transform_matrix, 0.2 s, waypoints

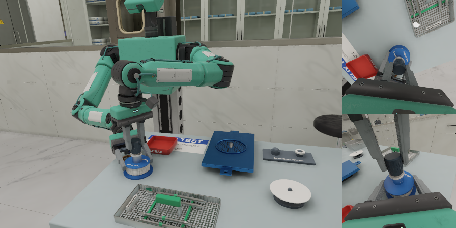R 745 218 31, 66 65 -37, 70 -71 1, 77. L 747 220 98, 0 -1 -100, 83 -55 0, 32. Base. Camera 1339 555 419, -89 -32 -33, -33 94 -5
right matrix: 0.257 0.704 0.662 0.745 0.265 -0.711 0.652 0.218 0.929 0.008 -0.369 0.031; gripper: 0.077
left matrix: 0.555 0.832 -0.004 0.747 0.832 -0.555 -0.009 0.220 -0.010 0.002 -1.000 0.098; gripper: 0.032
base: 0.000 0.000 0.000

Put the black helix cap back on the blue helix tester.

right matrix: 0.260 0.701 0.664 0.746 0.268 -0.713 0.648 0.217 0.928 0.009 -0.373 0.031; gripper: 0.067
left matrix: 0.884 0.467 -0.001 0.748 0.467 -0.884 -0.003 0.221 -0.002 0.003 -1.000 0.095; gripper: 0.028
